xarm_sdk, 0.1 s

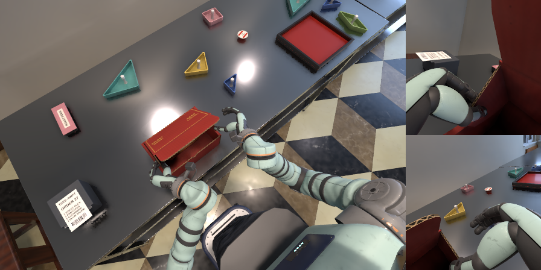R 471 -155 181, 75 36 -55, 41 -91 -4, 55, tips 13 5 105, 18 74 105, 4 71 105. L 496 94 131, 80 -30 -52, -36 -93 0, 0, tips 15 -32 104, 18 -44 106, 3 -43 105. Base. Camera 255 93 826, 30 -24 -92, -63 -77 -1
right.set_servo_cartesian([470.9, -155.3, 180.6, -176.1, -56.6, 21.1])
right.set_gripper_position(583)
right.move_thumb(12.7, 4.6, 104.8)
right.move_index(17.8, 74.2, 104.8)
right.move_middle(4.0, 70.7, 105.3)
left.set_servo_cartesian([495.7, 94.3, 131.3, -179.9, -58.7, -21.0])
left.set_gripper_position(0)
left.move_thumb(14.6, -31.7, 104.1)
left.move_index(18.2, -44.2, 105.9)
left.move_middle(3.3, -43.3, 104.6)
base.move(0.0, 0.0, 0.0)

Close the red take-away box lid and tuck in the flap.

right.set_servo_cartesian([489.3, -169.6, 194.9, -166.4, -53.3, 18.8])
right.set_gripper_position(850)
right.move_thumb(12.7, -10.0, 103.8)
right.move_index(17.8, 88.1, 104.9)
right.move_middle(4.0, 89.4, 105.3)
left.set_servo_cartesian([496.5, 93.5, 130.2, -179.8, -58.5, -21.2])
left.move_thumb(13.3, -41.1, 100.6)
left.move_index(17.3, -34.8, 102.6)
left.move_middle(3.3, -41.6, 103.8)
